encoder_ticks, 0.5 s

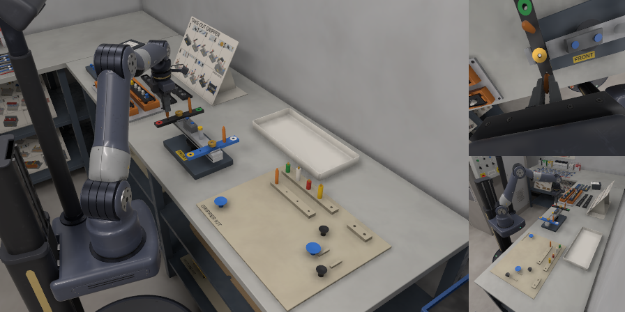R joints -62 40 62 0 77 47, 310 475 166, 1 1 -100, 26 -97 0, 11. Torso joints 486. Camera 144 -961 972, 23 77 -59, 95 -30 -3
1340,2502,2756,2047,2928,2586,11,486

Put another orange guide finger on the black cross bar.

1341,2510,2767,2047,2908,2586,0,486
